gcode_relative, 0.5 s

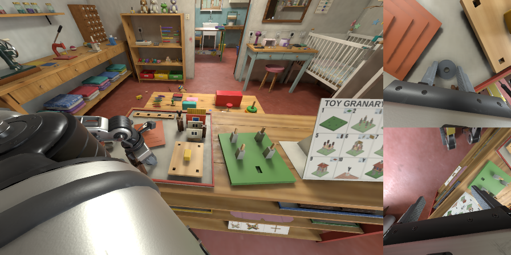R 343 -212 385, 0 0 -100, 0 100 0, 110. L 205 389 20, 24 -3 -97, -12 -99 0, 44. Base. Head 43 43. Camera 100 57 479, 53 50 -68, 69 -73 0

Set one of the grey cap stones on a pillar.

T2 G91 G1 X6.9 Y0.2 Z20.3 A0.0 B0.0 C0.0 S33.9
